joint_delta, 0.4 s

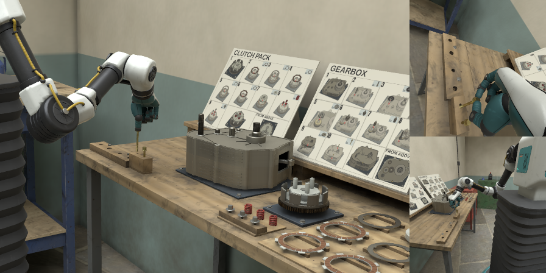R joints 2 30 117 47 -80 -22, 424 -276 113, 0 -1 -100, 79 61 0, 0, tips 18 35 105, 20 56 108, 6 44 67, -10 40 59, -21 40 54. Torso joints 453. Base. Camera -894 -1510 534, 78 59 -23, 61 -79 3

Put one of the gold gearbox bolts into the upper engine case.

R519722464742575465501t501507497i501492496m500500496r500501498l500501497 B500500500
